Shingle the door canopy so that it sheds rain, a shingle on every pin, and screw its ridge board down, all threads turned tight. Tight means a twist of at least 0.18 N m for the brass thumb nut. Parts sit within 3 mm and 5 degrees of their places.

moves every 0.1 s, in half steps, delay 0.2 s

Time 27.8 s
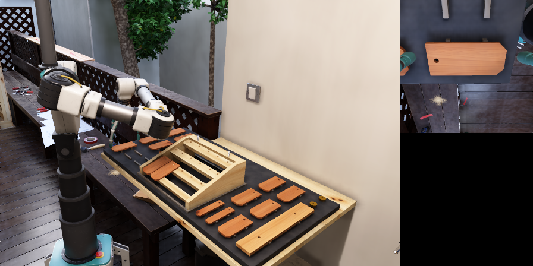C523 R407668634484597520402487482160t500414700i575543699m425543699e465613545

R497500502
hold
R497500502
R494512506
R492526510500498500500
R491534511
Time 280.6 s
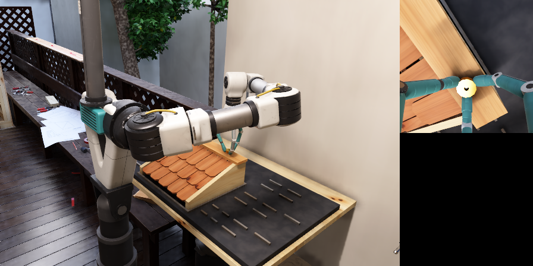C523 R537645558499600500588501452021t500483699i515509699m486509699e560567472

R498498501502658499500e498484497
R497498499502656499500
R497498499500656500500
R497496499500656500500
R498498501500656500500
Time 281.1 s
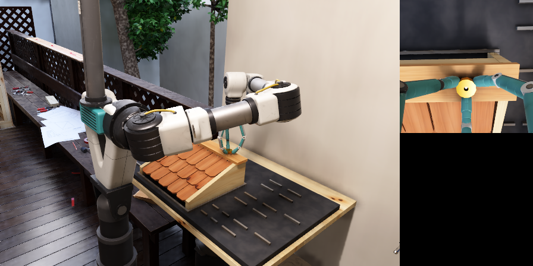C523 R537645558500600500505500400021t500483699i515509699m486509699e559564473

R497496499500656500500e496480501
R497498499500656500500
R497496499500656500500i481489492m519485491
R497498499499656498500
R497498499500656500500
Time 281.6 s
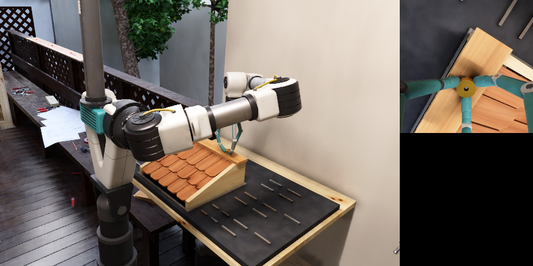C523 R537645558500600500418500443021t500483699i515509699m485509699e559561472

R497496499500656500500e492476503
R497496499500658500500
R497496499500658500500
R497498499500658500500i482488493
R497496499500648500500
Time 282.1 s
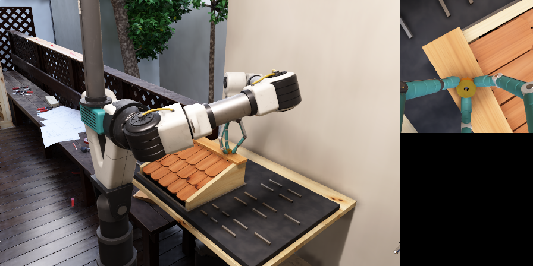C523 R537646558500600500408500540021t500483699i514509699m485508699e557557473

R497496499500610500500
R497496499500566500500
hold
R497496499500512500500
hold
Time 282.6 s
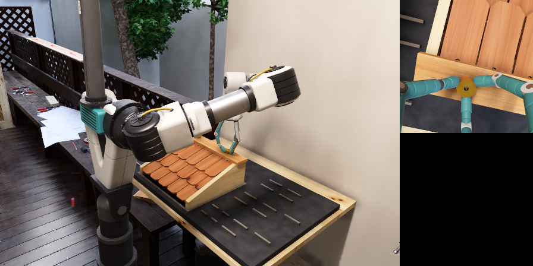C523 R537646558500600500462500592021t500483699i515509699m485508699e556553473

hold
hold
R497498499500496500500t500512497i486491495m514489494
R497498499500484500500t500504499i495497498m505496498
R497496499500446500500t500499500i501500500m499500500
R497498499500406500500t500499500i501501500m499501500e504514499
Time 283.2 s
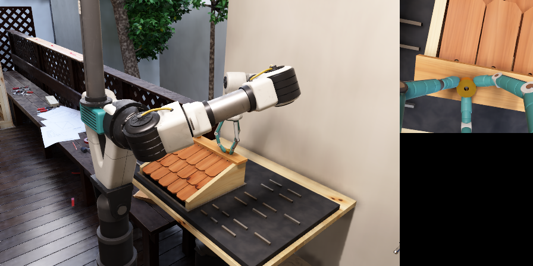C523 R537646558500600500465500594021t500483699i515509699m485508699e556553473

R497498499500372500500t500498500i502500500m499501500
R498498501500354500500t500498500i502500500m499502500
R497496502500346500500t500497500i503501500m498502500
R497498499499344498500i502501500
R496498501500344500500m498501500
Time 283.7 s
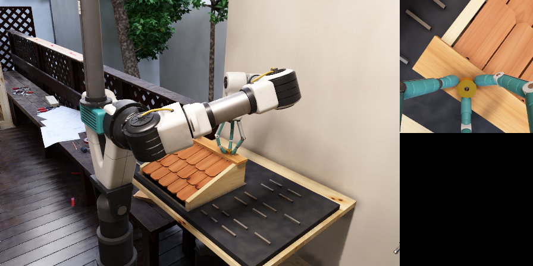C523 R537645558500600500420500560027t500480699i517510699m483510700e557555473

R497498499500344500500t500499500i501500500e507520496
R496498501500342500500t500499500
R498498501502342499500m499500500
R496498501502342499500t500499500
R497498499500344500500
